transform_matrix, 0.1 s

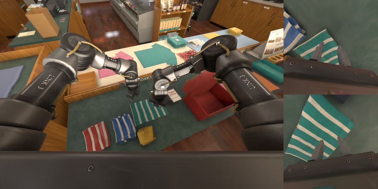R 460 -116 891, 9 -9 -99, -39 -92 5, 40. L 527 60 890, 0 0 -100, 89 -46 0, 40. Base. Head 0 54. Camera 123 0 1506, 58 0 -81, 0 -100 0
right matrix: 0.915 -0.394 0.088 0.460 -0.387 -0.918 -0.089 -0.116 0.115 0.047 -0.992 0.891; gripper: 0.040
left matrix: 0.460 0.888 -0.004 0.527 0.888 -0.460 0.000 0.060 -0.002 -0.003 -1.000 0.890; gripper: 0.040
base: 0.000 0.000 0.000
head: -0.001 0.950

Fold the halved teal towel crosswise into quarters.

right matrix: 0.964 -0.238 0.117 0.443 -0.232 -0.971 -0.063 -0.109 0.129 0.034 -0.991 0.887
left matrix: 0.600 0.800 0.004 0.532 0.800 -0.600 0.000 0.048 0.002 0.004 -1.000 0.887
head: -0.002 0.949
